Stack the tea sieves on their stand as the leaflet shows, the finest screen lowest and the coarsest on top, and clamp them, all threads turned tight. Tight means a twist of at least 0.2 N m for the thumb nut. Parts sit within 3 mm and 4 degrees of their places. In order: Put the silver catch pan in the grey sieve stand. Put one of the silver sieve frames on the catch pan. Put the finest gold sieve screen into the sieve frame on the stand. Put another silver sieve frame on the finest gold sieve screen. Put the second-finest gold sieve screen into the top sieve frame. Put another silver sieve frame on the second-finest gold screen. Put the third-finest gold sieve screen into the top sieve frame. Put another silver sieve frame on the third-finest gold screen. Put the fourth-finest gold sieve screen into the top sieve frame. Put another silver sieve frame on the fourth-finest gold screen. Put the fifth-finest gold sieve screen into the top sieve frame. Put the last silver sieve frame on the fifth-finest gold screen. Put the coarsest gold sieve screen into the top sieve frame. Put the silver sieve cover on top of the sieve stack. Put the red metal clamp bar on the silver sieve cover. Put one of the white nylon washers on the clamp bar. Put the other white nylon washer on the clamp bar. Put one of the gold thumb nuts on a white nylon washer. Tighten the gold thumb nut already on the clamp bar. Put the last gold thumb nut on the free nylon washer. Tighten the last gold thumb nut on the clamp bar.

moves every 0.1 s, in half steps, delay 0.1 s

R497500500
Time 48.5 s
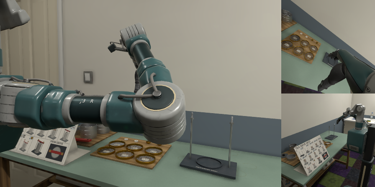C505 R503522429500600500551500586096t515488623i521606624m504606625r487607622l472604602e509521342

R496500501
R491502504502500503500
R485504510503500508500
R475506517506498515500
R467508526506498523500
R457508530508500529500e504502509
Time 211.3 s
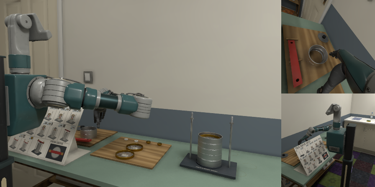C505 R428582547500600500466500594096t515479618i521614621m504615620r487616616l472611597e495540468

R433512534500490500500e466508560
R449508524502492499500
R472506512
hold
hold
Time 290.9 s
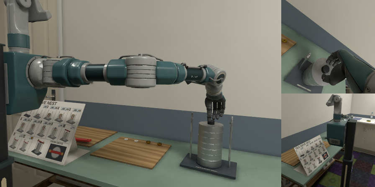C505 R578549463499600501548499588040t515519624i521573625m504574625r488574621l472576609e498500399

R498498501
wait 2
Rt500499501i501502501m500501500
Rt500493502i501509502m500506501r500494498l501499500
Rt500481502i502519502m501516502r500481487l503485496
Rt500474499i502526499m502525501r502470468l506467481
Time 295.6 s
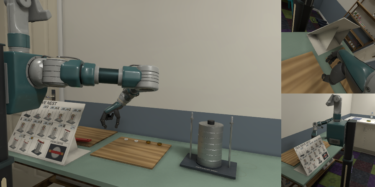C505 R456575512500600499402500482042t515518624i523575625m506575625r490540566l479539560e504507446

R421524527500462500500e478512590
R421524529502460499500e472510592
R423524529503460501500
R423522529500460500500
R422524527500462500500
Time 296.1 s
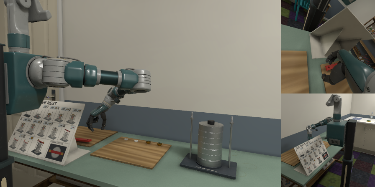C505 R436581520500600499414499448042t515518624i523575625m506575625r490540566l479539560e496511471

R421524527500462500500
R422524527502462499500e441514582
R423524529502460499500e434512580
R423524529502460499500e429514575
R426524525500464500500e426520568
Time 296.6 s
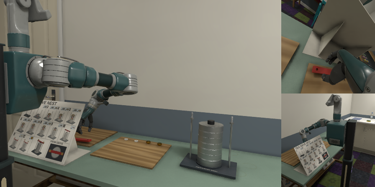C505 R416588528500600500438500421042t515518624i523575625m506575625r490540566l479539560e479516493

R432522523500466500500e428518556
R441518520501470502500e432516549
R451516517502476499500e443512537
R468512511502484499500e462506524
R484506503
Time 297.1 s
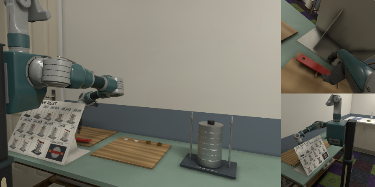C505 R402592533500600499459500409042t515518624i523575625m506575625r490540566l479539560e463519504

hold
R499500498
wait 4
R499502498
hold
R499502498
hold
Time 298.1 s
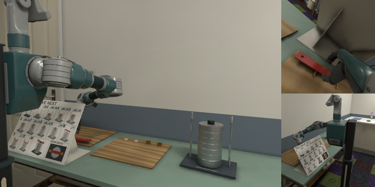C505 R402592533500600500460500408042t515518624i523575625m506575625r490540566l479539560e463519504

hold
R500502500499498496500
R503506501497498491500
R503512501496498489500
R503518501494498489500
R504526499
R502532499499500496500
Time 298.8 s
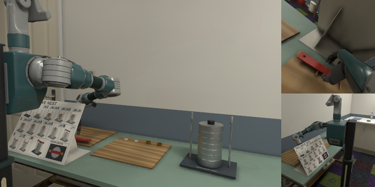C505 R403594533507600497461500408042t515518624i523575625m506575625r490540566l479539560e460520506

R501532497
R501528497
R501518497
hold
hold
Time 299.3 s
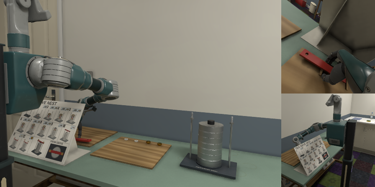C505 R404601533508600496461499408042t515518624i523575625m506575625r490540566l479539560e458524506

Rt500503500i500498500m500498500
Rt500505500i500496500m500496500
Rt500505500i500496500m500496500
Rt500505500i500496500m500496500
Rt500504500i500496500m500496500
Rt500504500i500501500m500496500
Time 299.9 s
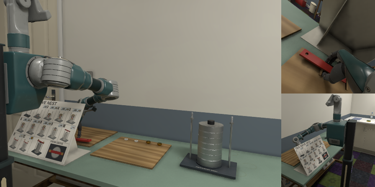C505 R404601533508600496461499408031t515525624i523571625m506570625r490540566l479539560e458524506

Rt500504500i500501500m500496500
Rt500504500m500496500
Rt500501500m500496500
Rt500506498i500496499m500497499r500500499
Rt502520494i499490498m500492497r500500497l500500498
